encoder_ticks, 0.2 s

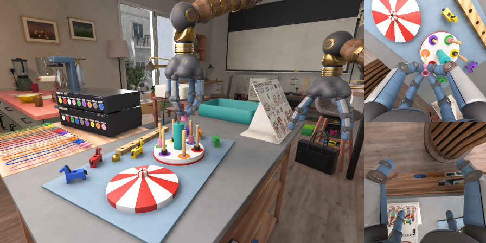R joints 51 -19 -75 118 -20 -111 -74, 407 11 130, 0 0 -100, 0 100 0, 195, tips 0 -110 179, 109 0 179, 0 109 179, -109 0 179. L joints -14 83 122 125 -65 -69 120, 374 523 202, 0 0 -100, 52 85 0, 18, tips 0 19 178, 17 0 178, 0 -18 178, -19 0 178. Torso joints 548. Base. Camera -259 548 346, 96 -3 -28, -3 -100 0
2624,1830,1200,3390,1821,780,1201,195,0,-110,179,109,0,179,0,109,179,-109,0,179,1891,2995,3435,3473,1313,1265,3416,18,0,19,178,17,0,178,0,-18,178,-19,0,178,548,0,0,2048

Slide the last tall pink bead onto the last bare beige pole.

2622,1830,1203,3391,1821,781,1200,195,0,-110,179,109,0,179,0,109,179,-109,0,179,1896,2972,3460,3451,1341,1278,3423,3,0,11,174,3,0,170,0,-6,171,-5,0,171,548,0,0,2048
